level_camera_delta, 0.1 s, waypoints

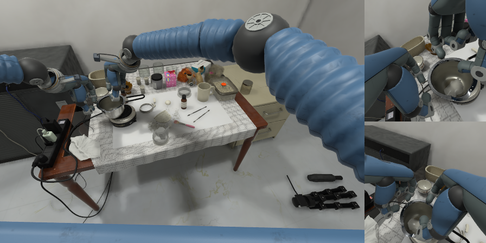R -340 479 658, -32 93 -15, -46 -1 89, 26, tips 29 39 176, 30 111 178, 11 70 120, -18 65 107. L -442 539 639, 14 99 3, 18 0 -98, 19, tips 30 -43 176, 31 -104 179, 11 -72 102, -19 -69 90. Camera 669, 0 71 70, 100 -1 0

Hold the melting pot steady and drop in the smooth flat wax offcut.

R576464507499513513501t500500500i500500500m500500499r500500500 L500500500500500500508t500506501i498493500m500501504r500501503
